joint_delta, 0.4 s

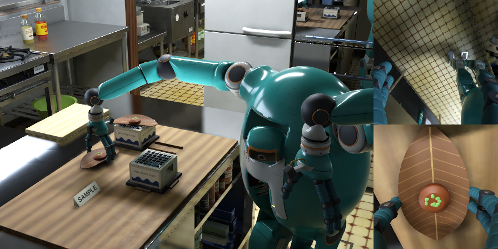R joints 50 85 -67 59 106 -69 -130, 394 -650 37, -1 1 -100, -38 92 2, 99, tips 0 -60 146, 12 55 147, -12 56 147. L joints 12 123 10 128 -56 81 -50, 281 338 295, 0 0 -100, 0 -100 0, 126, tips 0 75 145, 12 -74 147, -12 -74 147. Torso joints 486. Base. Camera 984 972 896, -48 -78 -40, -85 52 -1

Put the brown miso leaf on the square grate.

R518575521613493465551485t500509500i500493500m500493500 L501499499500500501500500 B500500500
